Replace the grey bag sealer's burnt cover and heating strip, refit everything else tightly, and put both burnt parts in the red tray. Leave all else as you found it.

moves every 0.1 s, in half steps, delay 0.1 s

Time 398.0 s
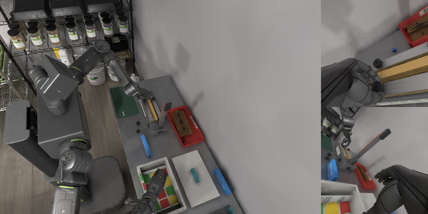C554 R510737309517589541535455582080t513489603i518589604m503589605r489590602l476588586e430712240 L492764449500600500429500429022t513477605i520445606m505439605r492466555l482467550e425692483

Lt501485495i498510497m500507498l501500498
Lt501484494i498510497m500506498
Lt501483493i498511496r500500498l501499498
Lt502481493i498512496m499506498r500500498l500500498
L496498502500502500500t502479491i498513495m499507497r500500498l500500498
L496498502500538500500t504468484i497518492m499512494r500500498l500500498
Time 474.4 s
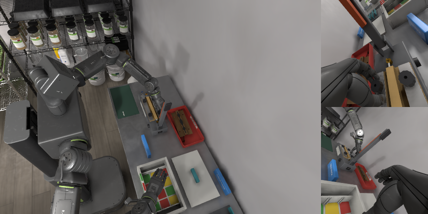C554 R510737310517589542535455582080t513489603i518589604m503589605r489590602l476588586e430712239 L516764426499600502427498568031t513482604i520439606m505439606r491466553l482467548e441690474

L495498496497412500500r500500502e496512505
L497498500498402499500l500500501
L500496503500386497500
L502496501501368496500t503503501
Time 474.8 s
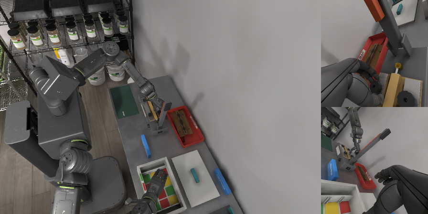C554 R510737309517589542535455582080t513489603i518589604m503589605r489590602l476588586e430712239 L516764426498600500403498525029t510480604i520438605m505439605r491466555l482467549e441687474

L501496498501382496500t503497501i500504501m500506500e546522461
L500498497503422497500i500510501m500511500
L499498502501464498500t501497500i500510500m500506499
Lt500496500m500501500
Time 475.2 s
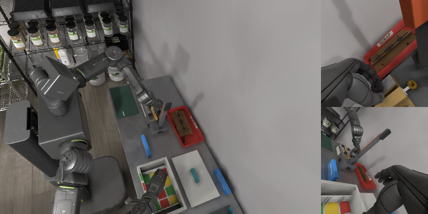C554 R510737309517589541535455582080t513489603i518589604m503589605r489590602l476588586e430713239 L516764425500600500407500462022t512477605i520442606m505444606r491466555l482467550e446691469

L495500503t500497499i499503499m500504498
Lt501489497i499506498m500508497r500500498l501500499
Lt501483494i498509497m499511496l501500498
Lt502482494i498511497m499512496r500500497
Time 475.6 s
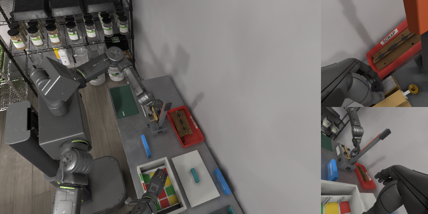C554 R510737309517589541535455582080t513489603i518589604m503589605r489590602l476588586e430714239 L516764426500600500409500458018t513476604i521446606m506444606r491466555l482467550e447691468

Lt502481493i498511496m499513495l501500498
Lt502480493i498512496r500500498l501500498
Lr500500498
Lr500500498l500500498
L496498502500508500500
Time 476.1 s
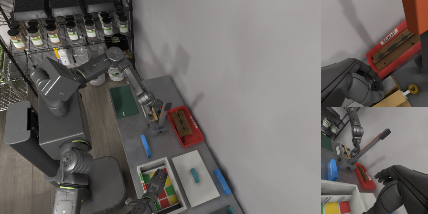C554 R510737309517589542535455582080t513489603i518589604m503589605r489590602l476588586e430714239 L516764425500600500409500458016t513475604i521448605m505445606r492466551l483467546e447691468

L496500502500548500500t501480492r500500498l500500498
L495500503502594501500e462488533
L495500503500618500500
L495500503499620502500r500499498l500499499
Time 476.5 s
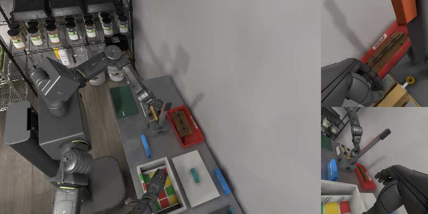C554 R510737309517589542535455582080t513489603i518589604m503589605r489590602l476588586e430714239 L516764425499600501401499487015t513474604i521447605m505445606r492467549l482467544e444691471

L495500503497610500500
L497498503498602499500
L499498504500594497500
L499498504500592497500
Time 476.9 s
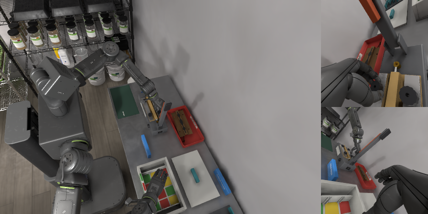C554 R510737309517589542535455582080t513489603i518589604m503589605r489590602l476588586e430713239 L516764426499600501413498549015t513474604i521447605m505445606r492466548l482466544e440686474

L499500504498604499500
L499500504497624500500
L499500504497642500500
L499500504496650502500t499482494i498510497m500511496r500499500e582548415
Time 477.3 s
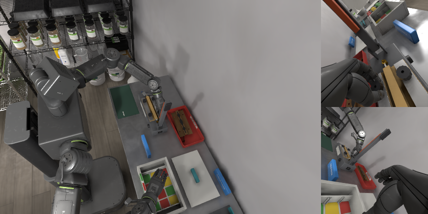C554 R510737309517589542535455582080t513489603i518589604m503589605r489590602l476588586e430713239 L516764426499600502457498590016t514474604i521447606m505446606r492466548l482466544e441698473

L499498502494620500500t499492498i499505499m500505499
Lt500501500i500500499m499500500r500501500
Lt500501500i500499500m500499500r500501500
Lt500501500i500498500m500498500
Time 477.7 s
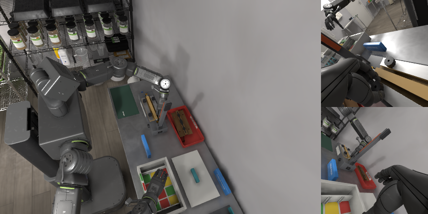C554 R510737309517589542535455582080t513489603i518589604m503589605r489590602l476588586e430713239 L517764426500600500518500598018t515476604i521446605m504445606r492466548l482466544e452704462

L497498503501466498500t499502500i500498500m500498500e485490524
L499500502503418500500t499504500i500497500m500496500
L496500502503376500500t499506500i499494500m500495500r500500503l500500501e426464578
L494498500498356499500t499504500m501496499r500501503l500501504
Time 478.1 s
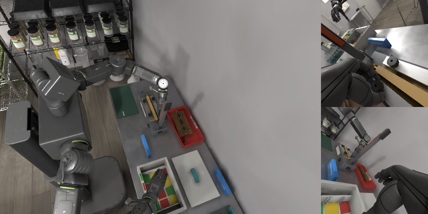C554 R510737309517589542535455582080t513489603i518589604m503589605r489590602l476588586e430714239 L517764426500600502493498600025t514479604i521443606m504441606r492466548l482466544e450703465

L493496499497366497500i499496499r500500506e448424545
L495496496495388496500t499501500
L497496495497410497500i500499500
L497498497497418497500i500501500r500500502l500500501e510416479
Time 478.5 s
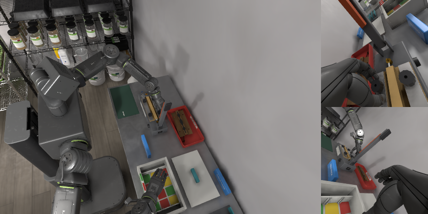C554 R510737310517589542535455582080t513489603i518589604m503589605r489590602l476588586e430713239 L516764426500600502428498569031t513482604i520438605m505438605r492466554l482467547e441692474

L494498498497418500500e506466490
L494498498497412500500i500501500l500500501e492522509
L497496500498404499500l501500502
L500498503500386497500m500501500
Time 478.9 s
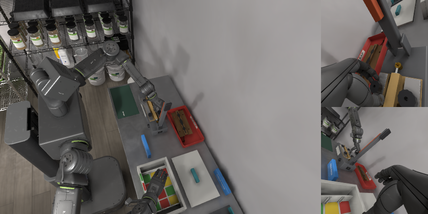C554 R510737309517589542535455582080t513489603i518589604m503589605r489590602l476588586e430713239 L516764425498600500404498528029t510480604i520439605m505438605r492466555l482467548e441684472

L502496501501370496500t504502501
L501498498501390496500t503497501i500506500m500506500e545524462
Re498496499 L500498497503432497500i500510500m500510500
Li500505500m500505500e519506484
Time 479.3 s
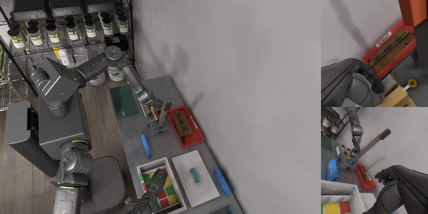C554 R510737309517589541535455582080t513489603i518589604m503589605r489590602l476588586e430714239 L516764426500600500407500464024t512478604i520442605m505442605r492466555l483467550e445691470

Re500492500 L497498503500492500500t500496500i500505500m500499500
Lt501494498i499502499m500503498e500504500
Lt501486496i499506498m500508497r500500498l500500498
Lt502480493i498510496m499510496
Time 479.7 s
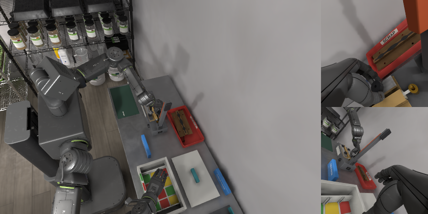C554 R510737309517589541535455582080t513489603i518589604m503589605r489590602l476588586e430713239 L516764426500600500409500458019t513476604i520445606m505444605r492466555l483467550e447692469

Lt501485495i499508497m500507497r500500497
Lt501486496i499507498m500506498l500500498
Lr500500498
Lr500500498l501500498
Lr500500498l501499498
L497498500500510500500
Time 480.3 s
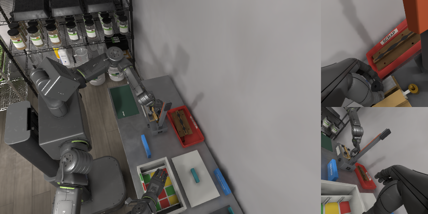C554 R510737309517589542535455582080t513489603i518589604m503589605r489590602l476588586e430714239 L516764426500600500409500458018t513476604i520446605m505445605r492467551l482467546e447691468

L496498502500554500500r500500498l500500498
L496498502500598500500
L495500503500620500500e459478533
L495500503500618500500i498508498m500507498r499499499l500499499
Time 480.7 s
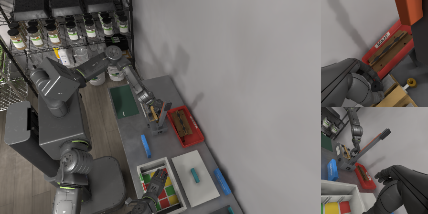C554 R510737309517589542535455582080t513489603i518589604m503589605r489590602l476588586e430714239 L516764426499600500402499480018t513476604i520446605m505445605r492467549l483467544e444691471

L496500502500608500500t501483494i498510497m500508497
L499498502498600499500t501481493i498512496m499510496e493500505
L500498503498594499500r500499499l500499499
L500498503498592499500
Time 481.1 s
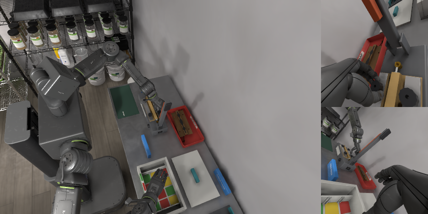C554 R510737309517589542535455582080t513489603i518589604m503589605r489590602l476588586e430714239 L516764426499600501410498544017t513475604i520445605m505445605r491466548l482466543e441686473

L499500504498606499500r500499499
L500500503497626500500
L499498502497644500500e563568441
L497498500496648502500t500484494i499510497m500507497r500499500
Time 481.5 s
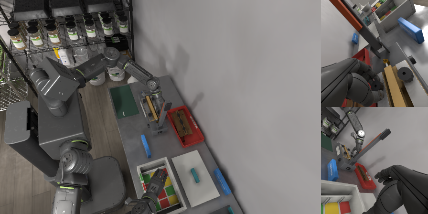C554 R510737309517589541535455582080t513489603i518589604m503589605r489590602l476588586e430714239 L516764426500600502450498587017t514475604i520445605m504446605r492465547l482465543e441699473

L497498500497614500500t500493498i499504499m500503499e574518421
L497498500497566500500t500501500i499500500m500499500r500501500
Lt500501500i500499500r500501500
L496498502502502501500t499501500i500498500m500498500
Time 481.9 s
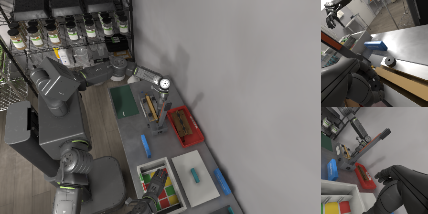C554 R511737309517589541535455582080t513489603i518589604m503589605r489590602l476588586e430714239 L517764426500600500517500599019t515476604i520444605m504445605r492464547l482465543e452704462

L496500502502460501500t499502500i500498500m500498500
L496500502502412501500t499505500i500496500m500495500e445482561
L496500502501374498500i500497500r500502502l500501502
Re503498500 L494498500500356497500m501497500r500501505l500501503e429436568
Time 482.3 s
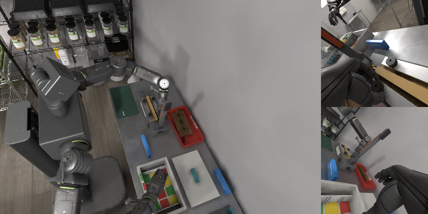C554 R510737309517589542535455582080t513489603i518589604m503589605r489590602l476588586e430714239 L517764426500600501501499600024t514479604i520441605m504442605r492465547l482465543e450703465

L494496498497368497500t499502500l500502505
L495496496495390496500r500500503l500500503
L495496496497410497500r500500502l500500502
L495496496498420499500r500500502l500500501e511416478
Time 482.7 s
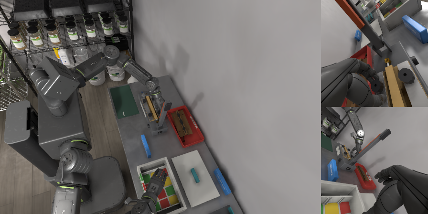C554 R510737310517589542535455582080t513489603i518589604m503589605r489590602l476588586e430714239 L516764426499600501431499573030t513482604i520439605m505439605r492466552l482467547e441692474

L493498496497418500500l500500501e505470491
L494498498497410500500r500500502l500500501e495530509
L499496502498402499500l500500501
L500496503500384497500t503502501l501501502
